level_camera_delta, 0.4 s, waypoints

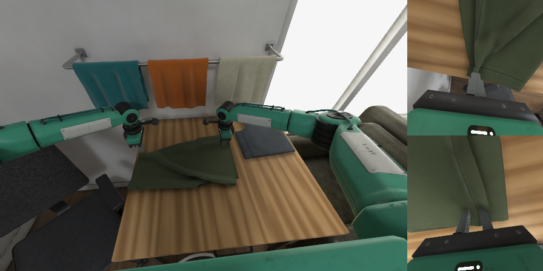R 102 629 550, 1 100 -1, -10 1 99, 25. L -288 577 471, 0 100 0, 14 0 -99, 0. Base. Head -6 46. Camera 1448, 0 72 69, 100 0 0

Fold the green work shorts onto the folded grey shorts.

R501502500500500500495 L500500500500500500501 B500500500
